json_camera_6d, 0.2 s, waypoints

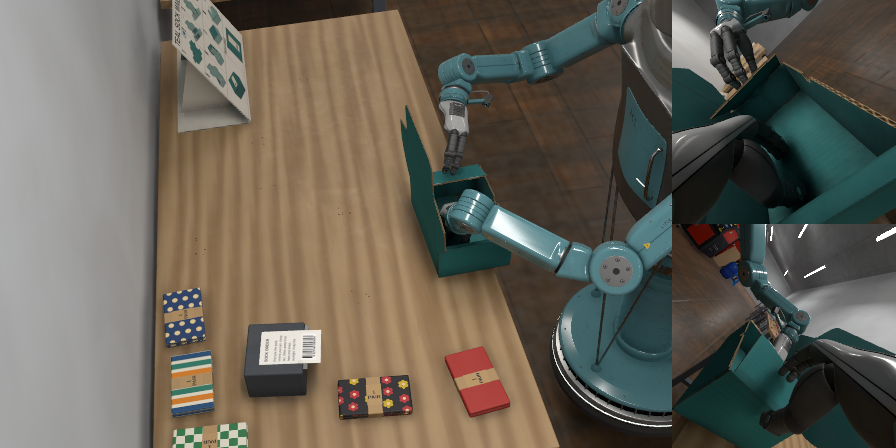R 251 -132 1853, -20 94 28, -2 28 -96, 56, tips 15 11 124, 22 82 126, 4 83 125. L 259 39 1806, 6 70 71, 26 68 -69, 48, tips 15 -17 124, 21 -81 125, 4 -79 125. Base. Camera 2119, -7 -70 -71
{"right": {"position": [0.251, -0.132, 1.853], "rotation": [0.980, 0.194, 0.035, -0.022, 0.283, -0.959], "gripper": 0.056, "thumb": [0.015, 0.011, 0.124], "index": [0.022, 0.082, 0.126], "middle": [0.004, 0.083, 0.125]}, "left": {"position": [0.259, 0.039, 1.806], "rotation": [0.962, -0.233, 0.142, 0.265, 0.675, -0.688], "gripper": 0.048, "thumb": [0.015, -0.017, 0.124], "index": [0.021, -0.081, 0.125], "middle": [0.004, -0.079, 0.125]}, "base": [0.000, 0.000, 0.000]}

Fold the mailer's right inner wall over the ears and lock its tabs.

{"right": {"position": [0.241, -0.111, 1.857], "rotation": [0.954, 0.204, 0.220, 0.130, 0.380, -0.916], "gripper": 0.056, "thumb": [0.015, 0.011, 0.124], "index": [0.022, 0.084, 0.126], "middle": [0.004, 0.083, 0.125]}, "left": {"position": [0.262, 0.050, 1.813], "rotation": [0.963, -0.228, 0.142, 0.262, 0.670, -0.695], "gripper": 0.049, "thumb": [0.015, -0.015, 0.125], "index": [0.021, -0.078, 0.125], "middle": [0.004, -0.080, 0.126]}, "base": [0.000, 0.000, 0.000]}
